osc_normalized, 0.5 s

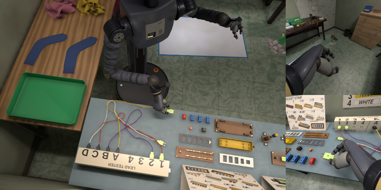R 506 -87 92, 44 48 -76, 73 -68 -1, 5, tips 15 33 124, 16 61 125, 7 45 63, -10 41 57, -22 42 51. L 287 558 247, 57 25 -78, 40 -92 0, 21, tips 15 -22 124, 16 -73 126, 7 -43 74, -10 -41 66, -22 -39 60. Base. Camera 825 -459 1383, -35 20 -92, 45 89 2

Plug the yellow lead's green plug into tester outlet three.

[0.153, -0.337, 0.061, 0.004, 0.000, -0.544, 1.00, 0.000, 0.000, 0.000, 0.000, 0.000, 0.000, 0.000, 0.000, 0.000, -0.005, 0.007, -0.007, 0.000, 0.000, 0.000, 0.000, 0.000, 0.000, 0.000, 0.000, 0.000, 0.55, 0.000, 0.000, 0.000, 0.000, 0.000, 0.000, 0.000, 0.000, 0.000, 0.000, 0.000, 0.000, 0.000, 0.000, 0.000, 0.000, 0.000, 0.000]
